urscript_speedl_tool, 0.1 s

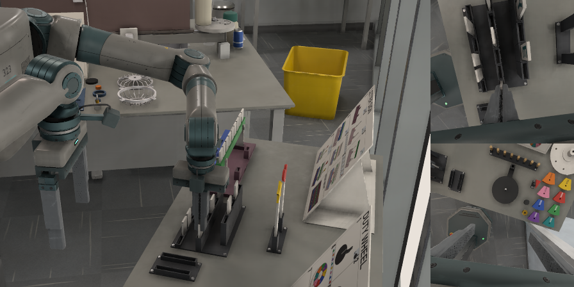R -245 588 840, 0 100 0, -9 0 -100, 128. L -22 849 1190, 0 100 0, 97 0 -26, 4. Base. Camera 921, 1 46 89, 100 -2 0

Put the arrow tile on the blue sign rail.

speedl(in_tool([0.000, 0.000, 0.000, 0.00, 0.00, 0.00]), a=5) # right
rq_move(0) # right
speedl(in_tool([0.001, -0.001, -0.060, 0.00, 0.00, 0.00]), a=5) # left
rq_move(255) # left
set_base([0.000, 0.000, 0.00])
